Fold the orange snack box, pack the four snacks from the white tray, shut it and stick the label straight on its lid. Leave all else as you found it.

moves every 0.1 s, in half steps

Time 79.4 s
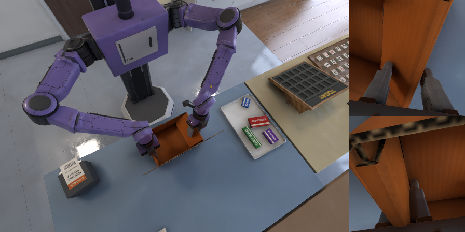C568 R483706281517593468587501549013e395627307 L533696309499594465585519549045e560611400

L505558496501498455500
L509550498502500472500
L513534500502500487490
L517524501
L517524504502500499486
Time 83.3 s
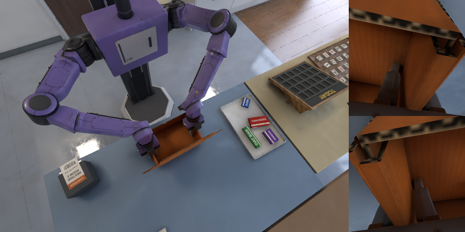C568 R482706281516593468587503550024e396627307 L536706312518593469586501550024e553610393

R501500489 L506498482
R501486492496500498506 L502484480496500498508
R497458503501500502500e488484505 L495456494503502503500e506484513
R492428518511500507500e488472508 L489426512511502507500e514474525
R488410529516502510500e491462508 L487408527516502510500e515470532
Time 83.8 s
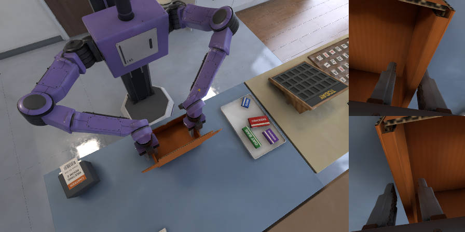C568 R481697282513595471587503550034e394624307 L535697311515595472587501550034e553607396

R488406532519502510500e498456510 L488408532519502510500e509468529
R488410529520504511500e501456510 L486412530520502511500e505470527
R484410527520502511500e498458513 L495418531520500511500e507474526
R459412529516502510500e472464516 L530446551515490511500e523478546
R434412533511500507500 L574478577509476508500e543484569
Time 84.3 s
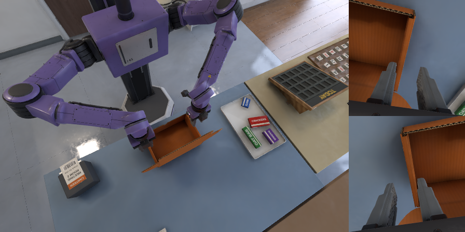C568 R475676288506598484588503548034e391614310 L537680320508598485585502552034e556600403

R415414536511498507500 L602500594507454508500e550486583
R409416536512496508500 L609506596506436510509e544488586
R408418534512496508500 L610508595508424512500e538490584
R407418533512496508504 L610510595508420512512e532496580
R408416534513496510500 L610510595509420511500e528500579
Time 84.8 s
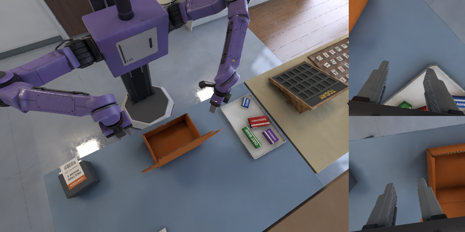C568 R454657296502600491586503551038e373611318 L562681342506600492547504588055e566598423

R408416534513496510506 L610508598509420511512e524502577
R408416534512496508500 L610508598508420512500e520506575
R414422532510496505500 L612508597506422510510e518510574
R442446521 L610508595507436508500e517518572
R472474511 L604508590505454506500e518522567
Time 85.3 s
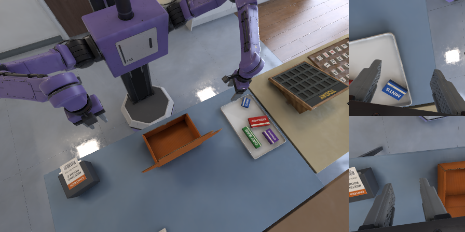C568 R436640302499600498584502554040e361611326 L587682364500600499490501600077e571600441

L572508562503474503500e512518545
hold
hold
hold
L498500501
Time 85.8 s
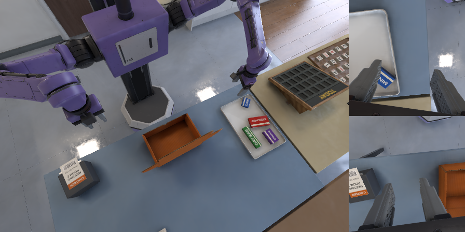C568 R436640302497600499584503553040e361610326 L593683370499600499482500598077e572602447

hold
hold
R501500502 L501500502
R500498503 L501498504
L501498507
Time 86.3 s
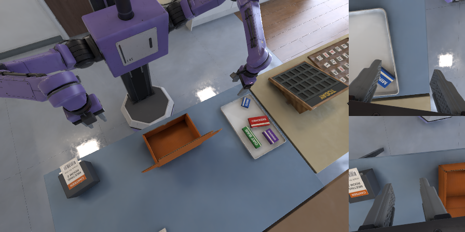C568 R436640302497600499584503553040e361610326 L593683371499600499482500598077e572602448

R500498503 L501500507
hold
hold
R500500500
hold
B501500500
